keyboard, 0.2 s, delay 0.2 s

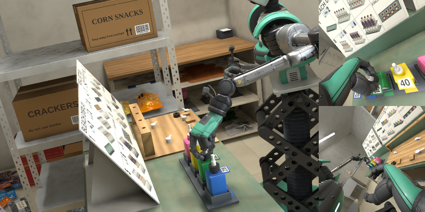R 287 524 1657, 45 1 -89, -89 1 -45, 51, tips 15 14 124, 24 80 126, 6 80 125, -10 40 66, -21 39 60. L 48 581 1082, 1 100 -1, 90 -1 44, 24, tips 16 -26 124, 24 -64 125, 6 -66 125, -10 -42 56, -22 -42 51. Base. Camera 707, -6 34 94, 99 17 0

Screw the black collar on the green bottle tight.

R> x1 L> e15 x15
